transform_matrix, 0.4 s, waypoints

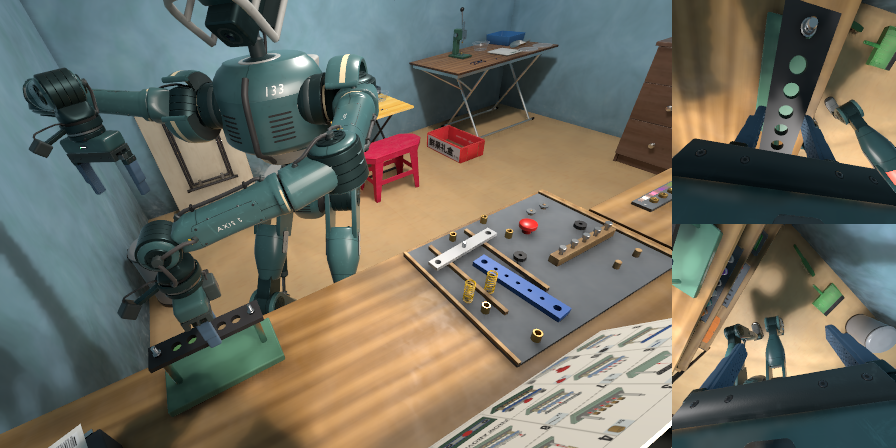R 329 -255 310, 0 0 -100, 0 -100 0, 110. L 523 5 122, 0 1 -100, -79 -62 0, 50. Base. Camera 829 379 623, -76 -24 -60, -21 97 -13
right matrix: 1.000 0.001 0.001 0.329 0.001 -1.000 0.000 -0.255 0.001 0.000 -1.000 0.310; gripper: 0.110
left matrix: 0.619 -0.785 -0.004 0.523 -0.785 -0.619 0.012 0.005 -0.012 -0.004 -1.000 0.122; gripper: 0.050
base: 0.000 0.000 0.000

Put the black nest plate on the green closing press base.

right matrix: 1.000 0.000 0.000 0.329 0.000 -1.000 0.000 -0.255 0.000 0.000 -1.000 0.310
left matrix: 0.618 -0.786 -0.001 0.523 -0.786 -0.618 0.009 0.005 -0.008 -0.005 -1.000 0.071; gripper: 0.041
